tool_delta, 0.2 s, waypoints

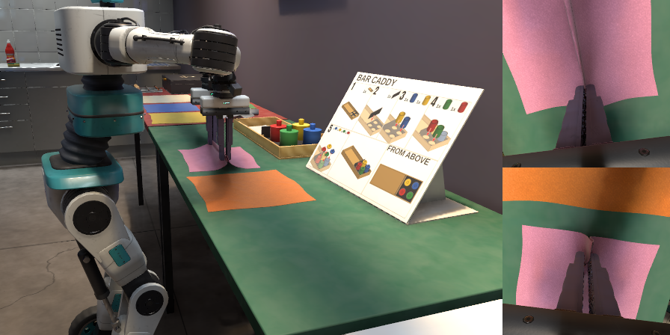R -70 327 1205, 0 100 1, -97 0 -26, 7. L -122 328 1387, -1 100 -1, -97 -1 -25, 2. Base. Camera 361, 0 29 96, 100 -1 0

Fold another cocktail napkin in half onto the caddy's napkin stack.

R498499472500500500501 L499499471500500500498 B500500500
